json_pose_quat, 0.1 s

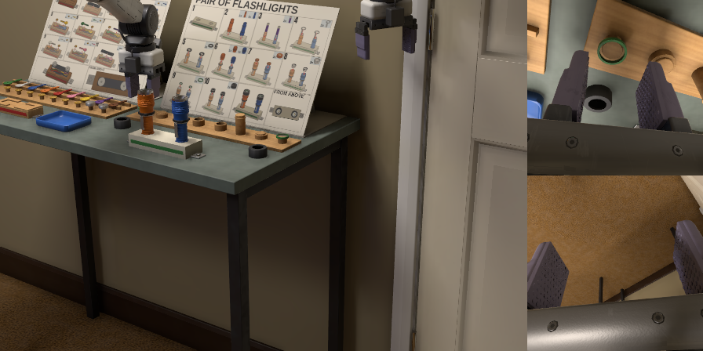R 104 -251 207, 0 -3 -100, 4 -100 3, 94. L 478 197 62, -1 0 -100, -68 -73 0, 44. Base. Camera -1505 541 609, 89 -29 -36, -31 -95 -1
{"right": {"position": [0.104, -0.251, 0.207], "rotation": [0.017, 1.000, 0.019, 0.001], "gripper": 0.094}, "left": {"position": [0.478, 0.197, 0.062], "rotation": [0.002, 0.931, -0.366, -0.002], "gripper": 0.044}, "base": [0.000, 0.000, 0.000]}

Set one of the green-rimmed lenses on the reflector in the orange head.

{"right": {"rotation": [0.017, 1.000, 0.019, 0.000]}, "left": {"position": [0.482, 0.197, 0.053], "rotation": [-0.001, 0.931, -0.366, -0.001]}}
